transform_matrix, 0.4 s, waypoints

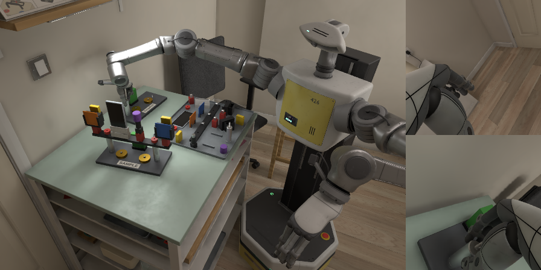R 556 -742 100, 0 0 -100, -58 -81 0, 21, tips 15 30 135, 26 68 135, 6 67 135, -11 45 64. L 605 339 233, 0 0 -100, -100 0 0, 104, tips 9 10 133, 25 -112 135, 6 -113 135, -11 -113 131. Base. Camera 1037 518 872, -49 -63 -61, -79 61 0
right matrix: 0.815 -0.580 0.002 0.556 -0.580 -0.815 -0.002 -0.742 0.003 0.001 -1.000 0.100; gripper: 0.021; thumb: 0.015 0.030 0.135; index: 0.026 0.068 0.135; middle: 0.006 0.067 0.135; ring: -0.011 0.045 0.064
left matrix: 0.000 -1.000 -0.003 0.605 -1.000 0.000 0.002 0.339 -0.002 0.003 -1.000 0.233; gripper: 0.104; thumb: 0.009 0.010 0.133; index: 0.025 -0.112 0.135; middle: 0.006 -0.113 0.135; ring: -0.011 -0.113 0.131
base: 0.000 0.000 0.000

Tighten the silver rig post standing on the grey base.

right matrix: 0.979 0.205 -0.002 0.555 0.205 -0.979 0.000 -0.743 -0.002 0.000 -1.000 0.101; gripper: 0.032; thumb: 0.014 0.026 0.133; index: 0.026 0.074 0.135; middle: 0.006 0.074 0.135; ring: -0.011 0.044 0.069
left matrix: 0.000 -1.000 -0.002 0.603 -1.000 0.000 0.000 0.339 0.000 0.002 -1.000 0.233
